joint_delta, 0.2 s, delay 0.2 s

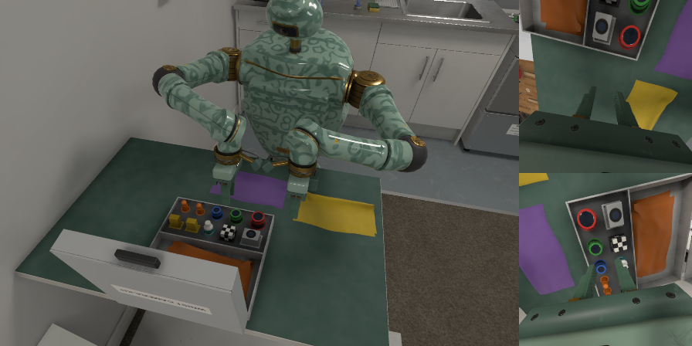R joints 118 14 -96 81 -117 103 -64, 585 -32 140, 14 2 -99, 98 15 14, 34. L joints 101 33 -72 99 128 -130 28, 564 152 143, 15 2 -99, -98 -14 -15, 34. Torso joints 200. Base. Camera 1121 257 798, -68 -25 -69, -36 93 1

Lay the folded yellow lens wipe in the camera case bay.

R492447517561504515607500 L498635489647558515521500 B500500500
